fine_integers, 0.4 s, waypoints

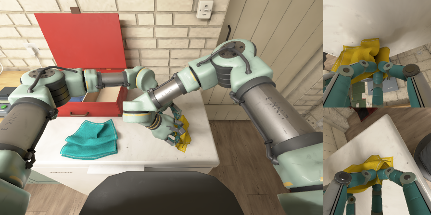R 398 -64 100, 12 -58 -81, -46 69 -56, 1, tips 0 -9 143, 7 3 142, -8 4 142. L 490 -65 100, -15 -57 -80, 99 -5 -15, 2, tips 0 11 144, 7 -5 143, -7 -2 141. Base. Head 0 48. Camera 106 1 601, 66 0 -75, 0 -100 0
39769,-6355,9992,7596,-28592,9662,125,0,-947,14258,720,295,14231,-764,399,14228,48995,-6476,10043,19270,19163,-7709,211,0,1063,14366,747,-506,14284,-716,-230,14096,0,0,0,5,8386

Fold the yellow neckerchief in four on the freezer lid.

39814,-1778,8571,7611,-28626,9624,1215,0,717,13232,-1554,-855,12411,1537,-875,12472,49034,-1936,8634,19286,19166,-7713,1212,0,-812,13227,-1530,884,12453,1457,851,12420,-4,14,0,6,8384
